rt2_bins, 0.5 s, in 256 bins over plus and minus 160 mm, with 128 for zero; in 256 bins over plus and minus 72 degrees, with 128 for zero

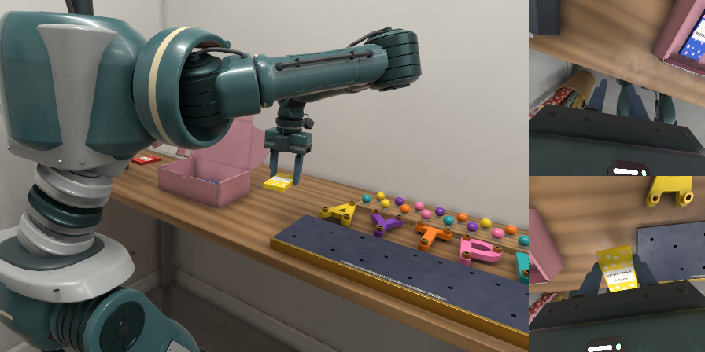R 401 -235 126, 0 0 -100, 0 -100 0, 53. L 333 265 141, -1 0 -100, 0 -100 0, 34. Base. Camera -398 -556 408, 86 41 -31, 45 -89 7

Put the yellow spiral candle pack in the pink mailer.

0 128 128 128 128 128 128 161 128 128 128 128 128 128 176 134 177 125
